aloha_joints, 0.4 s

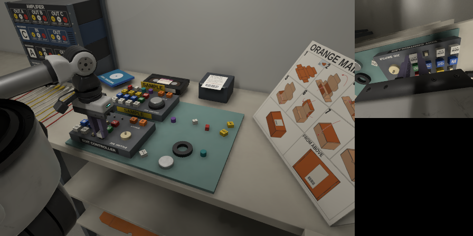R joints -99 87 87 118 91 94 155, 568 283 45, 0 0 -100, -12 99 0, 19. Torso joints 581. Base. Camera 227 -218 470, 69 45 -57, 52 -85 -4
[-1.736, 1.517, 1.520, 2.052, 1.594, 1.640, 2.706, 0.17, 0.581, 0.000, 0.000, 0.000]

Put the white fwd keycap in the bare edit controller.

[-1.736, 1.494, 1.564, 2.046, 1.634, 1.612, 2.710, 0.00, 0.581, 0.000, 0.000, 0.000]
